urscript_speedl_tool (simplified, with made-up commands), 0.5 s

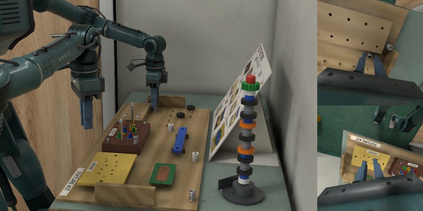R -174 399 1083, 0 100 0, -37 0 93, 19. L -10 514 1601, 0 100 0, 15 0 99, 24. Base. Camera 557, 0 31 95, 100 -1 0

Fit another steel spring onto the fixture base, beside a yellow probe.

right: speedl(in_tool([0.000, 0.000, 0.000, 0.00, 0.00, 0.00]), a=5)
right: rq_move(212)
left: speedl(in_tool([0.001, 0.000, 0.018, 0.00, 0.00, 0.00]), a=5)
left: rq_move(233)
set_base([0.000, 0.000, 0.000])
